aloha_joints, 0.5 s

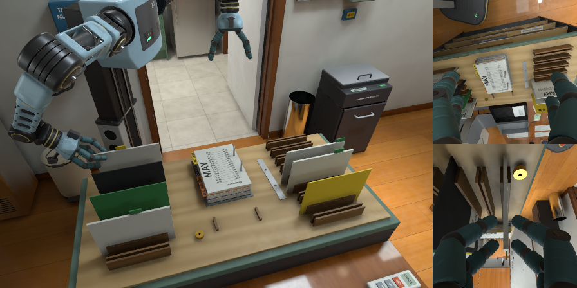R joints -38 106 -95 119 -107 -82 61, 38 -402 144, 65 30 -70, -42 91 0, 17, tips 19 -17 131, 19 16 131, -19 16 131, -19 -16 131. L joints 117 13 -100 95 -64 71 91, 418 -71 372, 5 -22 -97, 97 23 0, 112, tips 19 66 131, 19 -66 131, -19 -66 131, -19 66 131. Torso joints 843. Base. Camera 534 -999 768, -14 75 -65, 99 17 -2
[2.045, 0.232, -1.748, 1.650, -1.118, 1.247, 1.587, 1.00, 0.019, 0.066, 0.131, 0.019, -0.066, 0.131, -0.019, -0.066, 0.131, -0.019, 0.066, 0.131, -0.661, 1.856, -1.662, 2.084, -1.871, -1.423, 1.058, 0.15, 0.019, -0.017, 0.131, 0.019, 0.016, 0.131, -0.019, 0.016, 0.131, -0.019, -0.016, 0.131, 0.843, 0.000, 0.000, 0.000]

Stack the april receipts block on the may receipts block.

[2.045, 0.232, -1.748, 1.650, -1.118, 1.247, 1.587, 1.00, 0.019, 0.066, 0.131, 0.019, -0.066, 0.131, -0.019, -0.066, 0.131, -0.019, 0.066, 0.131, -0.657, 1.857, -1.655, 2.089, -1.867, -1.411, 1.058, 0.06, 0.019, -0.012, 0.131, 0.019, 0.011, 0.131, -0.019, 0.011, 0.131, -0.019, -0.011, 0.131, 0.843, 0.000, 0.000, 0.000]
